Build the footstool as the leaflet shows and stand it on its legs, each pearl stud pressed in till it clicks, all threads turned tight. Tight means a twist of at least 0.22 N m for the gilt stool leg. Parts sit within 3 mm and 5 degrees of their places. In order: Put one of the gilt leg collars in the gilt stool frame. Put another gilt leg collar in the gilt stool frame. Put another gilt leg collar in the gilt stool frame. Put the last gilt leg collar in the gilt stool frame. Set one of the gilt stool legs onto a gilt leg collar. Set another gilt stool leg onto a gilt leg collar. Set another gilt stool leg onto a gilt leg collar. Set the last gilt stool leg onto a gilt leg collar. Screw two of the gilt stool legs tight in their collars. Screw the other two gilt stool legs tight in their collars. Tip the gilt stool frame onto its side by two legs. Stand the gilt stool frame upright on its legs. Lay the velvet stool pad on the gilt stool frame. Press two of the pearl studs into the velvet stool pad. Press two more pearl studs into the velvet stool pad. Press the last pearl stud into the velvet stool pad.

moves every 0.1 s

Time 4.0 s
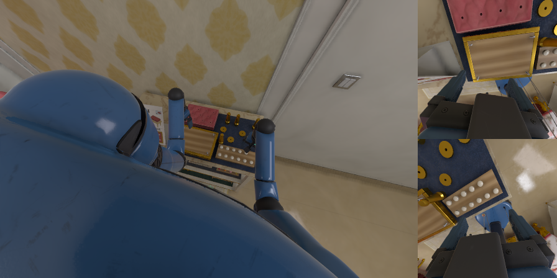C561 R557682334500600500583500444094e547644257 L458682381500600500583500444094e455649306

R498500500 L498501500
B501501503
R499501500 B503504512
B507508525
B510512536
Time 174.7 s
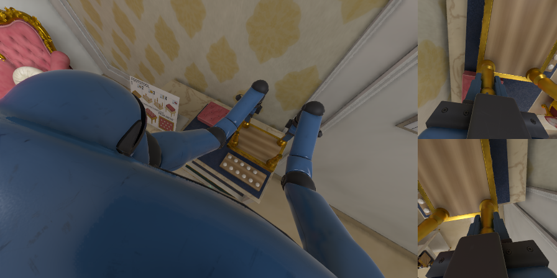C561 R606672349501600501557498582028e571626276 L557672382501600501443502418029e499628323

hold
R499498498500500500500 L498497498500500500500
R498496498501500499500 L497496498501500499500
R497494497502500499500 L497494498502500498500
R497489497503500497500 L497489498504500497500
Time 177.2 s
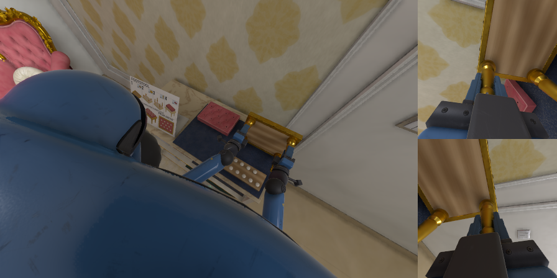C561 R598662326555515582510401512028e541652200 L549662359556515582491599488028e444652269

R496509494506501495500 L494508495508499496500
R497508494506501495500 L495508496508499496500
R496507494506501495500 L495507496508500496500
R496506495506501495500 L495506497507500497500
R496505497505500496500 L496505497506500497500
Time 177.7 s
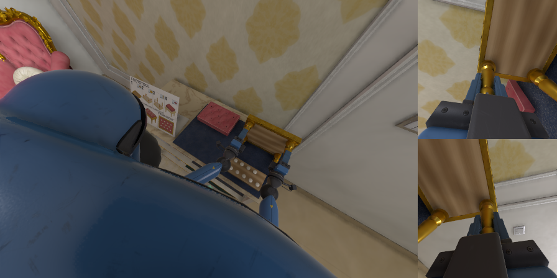C561 R597668323556502583503400501028e541652198 L548667356557502582498600499028e442652269

R496504499 L497506499
R497503500 L497505500
R497501500 L497504500
R497501501 L498503500
R498501501 L499502501
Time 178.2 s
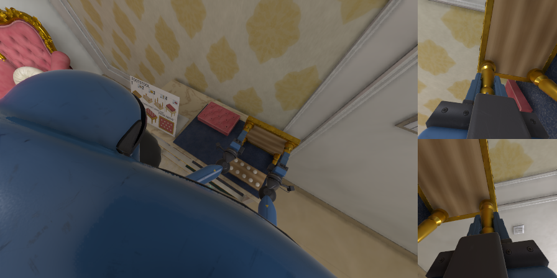C561 R597670323556499583501400499028e541652200 L548670356556499583500600501028e444652270

hold
hold
R498499501499500501500
hold
hold
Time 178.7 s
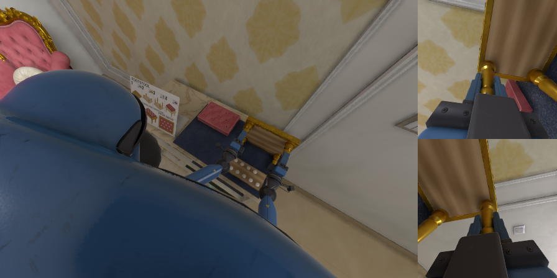C561 R597670323556500583502400499028e541652199 L548670356556499583500600501028e443652270

hold
hold
R498499500499500501500
hold
hold
hold
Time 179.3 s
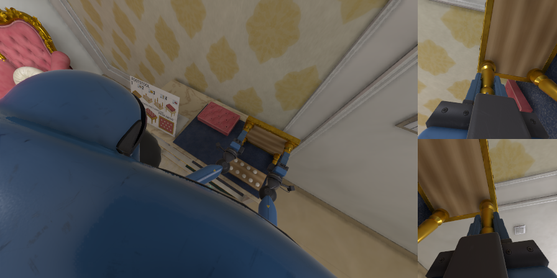C561 R597670323556501583502400500028e541652199 L548670356556499583500600501028e443652270

R498500500501500499526
hold
hold
hold
hold
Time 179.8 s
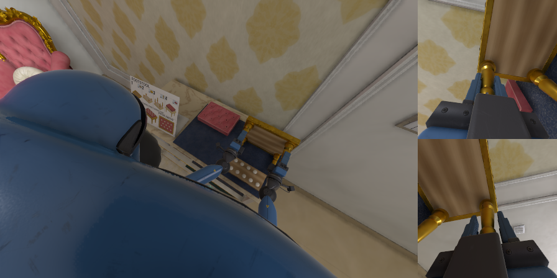C561 R597670323556500583502400499052e541652199 L548670356556499583500600501028e444652270

hold
R494499503500500499500
R482500508501501498500
R472499514501501498512
R469492519
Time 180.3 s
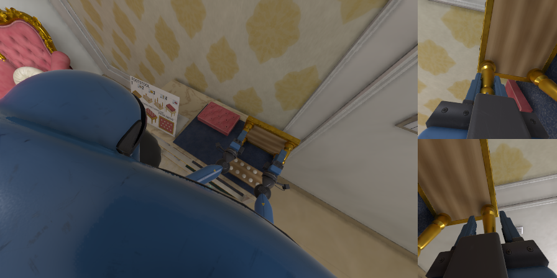C561 R591670326557498582500400498054e543652201 L548670356556499583500600501028e443652270

R473487520499500501500
R483488515494500505500
R492490510489500507500
R495491509488499508500
R495491509486500510500
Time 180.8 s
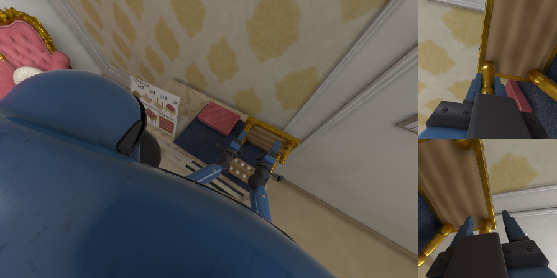C561 R583664333556514581509401511066e545653206 L548670356556499583500600501028e444652270

R495490510484500511500
R493489512482499512500
R493489513480499514500
R493489514479499514500
R495488515478499514500
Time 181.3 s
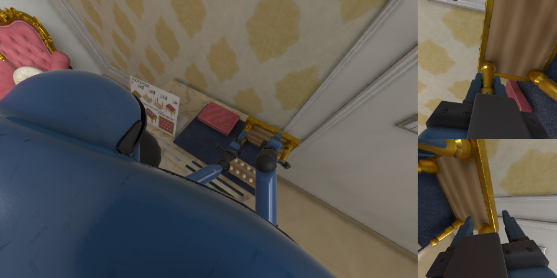C561 R581657340548553570531415543066e546653224 L548670356556499583500600501028e444652270

R497489516478499515500
R499492517479500515500
R501495518479500514500
R504498518478500514500
R506500518478500514500
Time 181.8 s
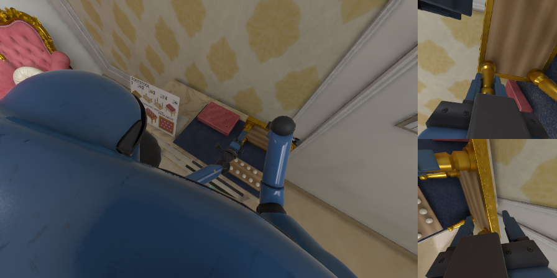C561 R581653349528587541549450572066e551643258 L548670356556499583500600501028e444652270

R506504517479500515500
R505509515479500515500
R504515512479500514500
R502522508483500511500
R501532504491501506500
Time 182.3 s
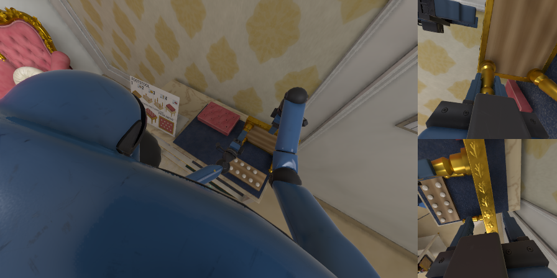C561 R584659357503600504556495583066e561625281 L548670356556499583500600501028e443652270

R500539501497500502500 L499502501
R499542500
R499538500501500500500
R499527500
R499515500501500500460
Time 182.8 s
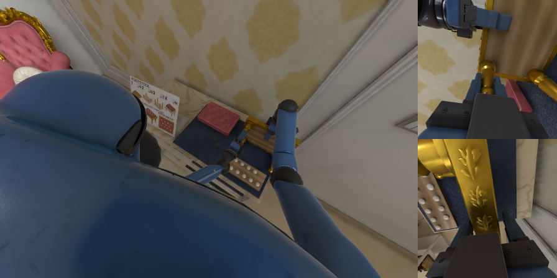C561 R585678357501600501556499583066e561626280 L548670356556499583500600501028e443652270

R499507500500500500460
R499502500500500499460
hold
R498501500500500500460
R499501499500500500460
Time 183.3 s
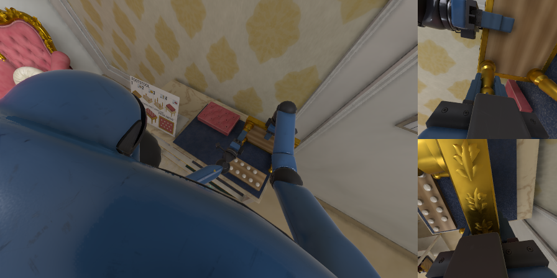C561 R585680358501600502556498583040e561626280 L548670356556499583500600502028e443652270

R498501499500500500490
R498501499500500500490
R498501499501500499490
R498501499501500499500
hold
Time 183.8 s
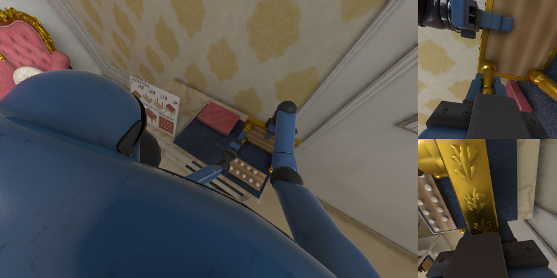C561 R585680357500600501557499582040e561626280 L548670356556499583500600502028e443652270

hold
hold
hold
L498500500500500500500
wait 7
L498501500500500500530
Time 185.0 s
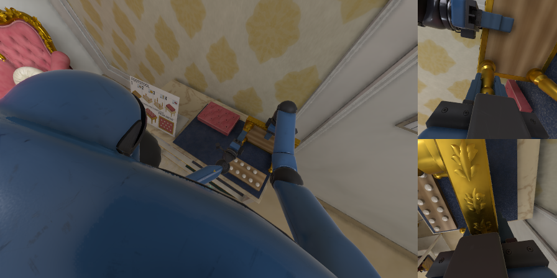C561 R585680357500600501557499582040e561626279 L547670356556499583500600501028e443652269

hold
hold
hold
R499501500
hold
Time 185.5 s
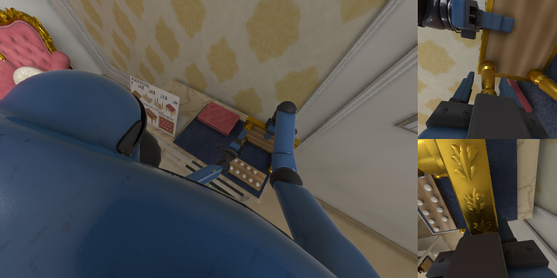C561 R585680357501600502557498582040e561626279 L548670356556499583500600502058e443652270

L496503500
L486503496501500500500
L476503492499500498500
L472504490486499492500
L473505491473497485500
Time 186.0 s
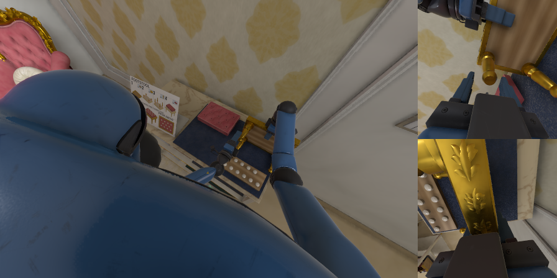C561 R585680357501600501557498582040e561626280 L539671352555506583508599487058e436650266

L475506495469495482500
L477506500470494483500
R499500500 L481505504470493483500
R499497501502500499500 L486504512470491483500
R499494501503500498500 L490504518471490484500
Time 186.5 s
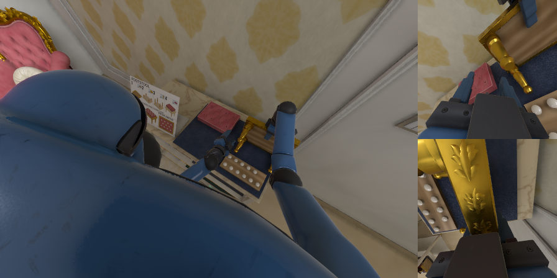C561 R584680357501600502557498582040e561627279 L529673355551535579543569442058e432648258

R500485502507500495500 L491504521469488484500
R500475502511500492500 L491504522465484483500
R497468499513500491500 L491503522465480482500
R495470498515500490500 L489502522466477484500
R495476497517500489500 L488502523467474486500
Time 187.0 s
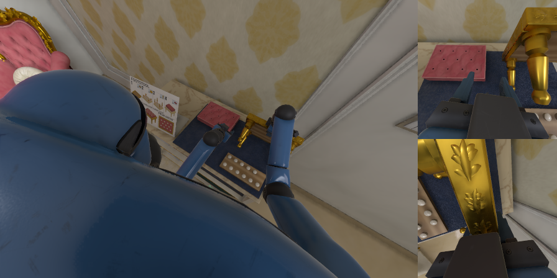C561 R584668357518595527554468578040e555636269 L525674367541566563579508440058e447652266

R494480496517500489500 L489502523468472488500
R494483495516500489500 L489503523469470490500
R494485494516500488500 L489502523470468491500
R494489493516500488500 L489501522472466493500
R493491492517500489500 L488501521473465495500
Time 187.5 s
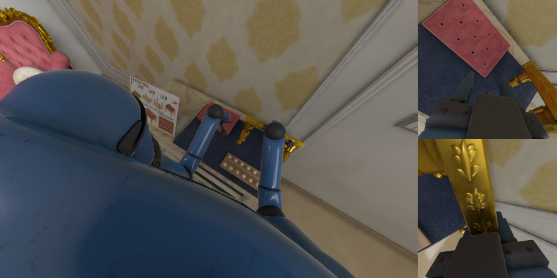C561 R583662354537576554543434562040e549646251 L520675380524589538596473502058e463652289

R492493491517500489500 L488500521475464498500
R492496491516500488500 L488499521477463500500
R492499492517500488500 L489499521479462502500
R492502493517499488500 L489499521480461505500
R493506493517499488500 L489498522484468505500
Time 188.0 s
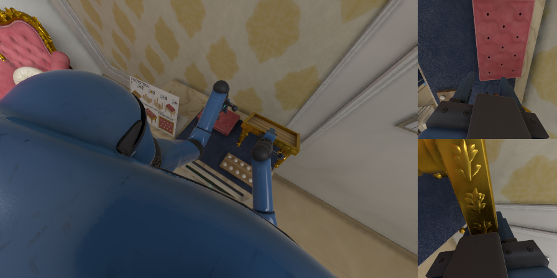C561 R580663351551545573526411537040e545652231 L515674392504600508568491573058e475642316

R494509493517500488500 L490498523490478504500
R493512493516500488500 L493499515495488502500
R493513494515500489500 L495499505
R494514495514500489500
R495514496513500489500
